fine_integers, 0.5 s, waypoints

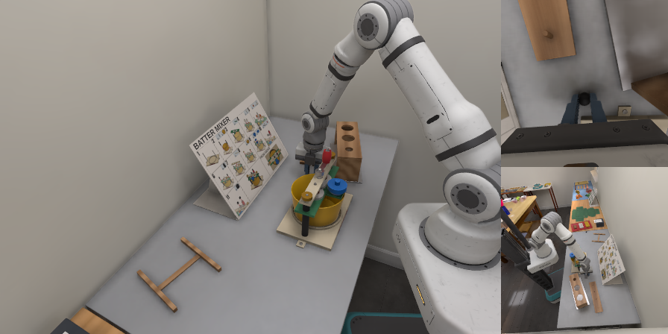R 356 -396 16, 1 0 -100, -94 35 0, 19. Base. Camera 469 514 741, 9 -80 -60, -100 -7 -7
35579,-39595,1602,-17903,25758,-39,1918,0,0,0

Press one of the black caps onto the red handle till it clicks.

34665,-36230,18926,-18240,24472,499,17,4,-1,0
